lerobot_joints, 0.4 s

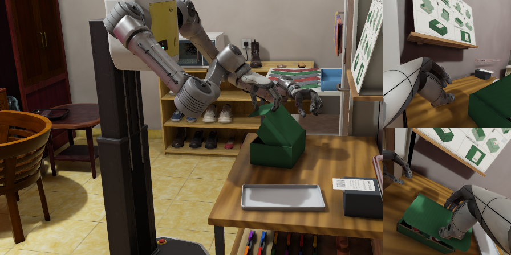R joints 49 24 -77 123 9 -102 98, 512 41 198, 9 9 -99, 100 -3 9, 55, tips 13 15 134, 25 86 135, 6 86 136, -12 86 131. L joints 10 41 -27 79 -40 26 118, 629 246 128, 24 -75 -62, -89 9 -46, 25, tips 15 -30 134, 25 -71 135, 6 -71 136, -11 -72 132. Torso joints 901. Base. Camera 1005 -1644 673, -41 86 -30, 91 42 -5
{"right_j1.pos": 49.1, "right_j2.pos": 23.6, "right_j3.pos": -77.3, "right_j4.pos": 122.9, "right_j5.pos": 9.4, "right_j6.pos": -102.1, "right_j7.pos": 97.6, "right_grip.pos": 53, "right_thumb_x.pos": 12.8, "right_thumb_y.pos": 15.3, "right_thumb_z.pos": 134.3, "right_index_x.pos": 25.1, "right_index_y.pos": 86.0, "right_index_z.pos": 135.2, "right_middle_x.pos": 6.2, "right_middle_y.pos": 86.3, "right_middle_z.pos": 135.6, "right_ring_x.pos": -11.8, "right_ring_y.pos": 86.2, "right_ring_z.pos": 131.2, "left_j1.pos": 10.0, "left_j2.pos": 41.4, "left_j3.pos": -27.4, "left_j4.pos": 79.0, "left_j5.pos": -39.9, "left_j6.pos": 25.6, "left_j7.pos": 117.5, "left_grip.pos": 24, "left_thumb_x.pos": 15.2, "left_thumb_y.pos": -30.0, "left_thumb_z.pos": 134.4, "left_index_x.pos": 25.3, "left_index_y.pos": -70.9, "left_index_z.pos": 135.3, "left_middle_x.pos": 6.4, "left_middle_y.pos": -71.1, "left_middle_z.pos": 135.5, "left_ring_x.pos": -11.4, "left_ring_y.pos": -72.0, "left_ring_z.pos": 131.7, "t1.pos": 900.9, "forward.pos": 0.0, "left.pos": 0.0, "turn_left.pos": 0.0}

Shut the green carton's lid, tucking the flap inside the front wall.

{"right_j1.pos": 49.0, "right_j2.pos": 23.8, "right_j3.pos": -77.2, "right_j4.pos": 122.8, "right_j5.pos": 9.5, "right_j6.pos": -101.8, "right_j7.pos": 97.5, "right_grip.pos": 52, "right_thumb_x.pos": 12.9, "right_thumb_y.pos": 15.5, "right_thumb_z.pos": 134.3, "right_index_x.pos": 25.1, "right_index_y.pos": 86.0, "right_index_z.pos": 135.2, "right_middle_x.pos": 5.9, "right_middle_y.pos": 85.3, "right_middle_z.pos": 135.5, "right_ring_x.pos": -11.8, "right_ring_y.pos": 86.3, "right_ring_z.pos": 131.2, "left_j1.pos": 10.1, "left_j2.pos": 41.2, "left_j3.pos": -27.5, "left_j4.pos": 78.9, "left_j5.pos": -39.9, "left_j6.pos": 25.5, "left_j7.pos": 117.6, "left_grip.pos": 24, "left_thumb_x.pos": 14.8, "left_thumb_y.pos": -29.7, "left_thumb_z.pos": 134.4, "left_index_x.pos": 25.1, "left_index_y.pos": -70.7, "left_index_z.pos": 135.4, "left_middle_x.pos": 6.3, "left_middle_y.pos": -70.5, "left_middle_z.pos": 135.4, "left_ring_x.pos": -11.3, "left_ring_y.pos": -72.1, "left_ring_z.pos": 131.7, "t1.pos": 900.8, "forward.pos": 0.0, "left.pos": -0.1, "turn_left.pos": 0.0}
